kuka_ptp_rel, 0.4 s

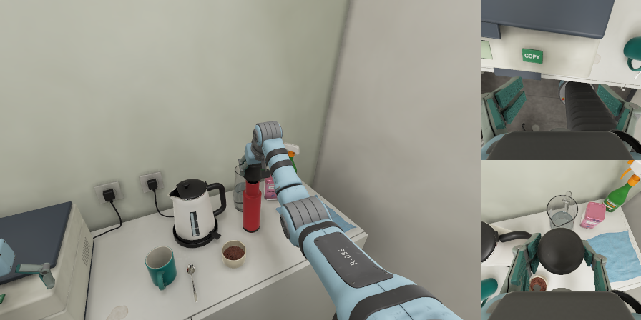R joints 64 24 55 9 -85 5, 626 -448 289, 54 -21 -82, -37 -93 0, 68. L joints 68 0 46 0 -114 0, 552 212 229, 0 0 -100, 0 -100 0, 120. Torso joints 401. Camera 96 -50 706, 72 -47 -50, -54 -84 0

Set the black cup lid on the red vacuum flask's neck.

R: PTP_REL {A1 -1.19, A2 0.21, A3 0.30, A4 0.92, A5 0.48, A6 0.45}
R: GRIP(58.2)
L: PTP_REL {A1 -0.05, A2 -0.01, A3 0.14, A4 -0.01, A5 -0.08, A6 0.00}
